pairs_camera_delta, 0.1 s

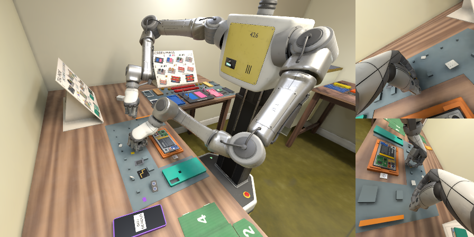R -230 -9 867, -7 84 54, 0 54 -84, 0, tips 19 44 122, 20 57 123, 7 47 73, -11 45 65. L -179 130 743, -17 77 62, 82 -24 52, 0, tips 18 -38 122, 19 -61 124, 7 -47 75, -11 -44 67. Base. Camera 528, 7 -84 -54

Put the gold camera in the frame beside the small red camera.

R: position x=+0 y=+0 z=+0 thumb thumb_x=+0 thumb_y=+2 thumb_z=-1 index index_x=+0 index_y=-2 index_z=-1 middle middle_x=+0 middle_y=+0 middle_z=+0 ring ring_x=+0 ring_y=+0 ring_z=+0 | L: position x=+0 y=-3 z=-2 thumb thumb_x=+0 thumb_y=-3 thumb_z=-1 index index_x=+0 index_y=+2 index_z=-1 middle middle_x=+0 middle_y=+0 middle_z=+0 ring ring_x=+0 ring_y=+0 ring_z=+0 | base forward=+0 left=+0 turn_left=+0.0
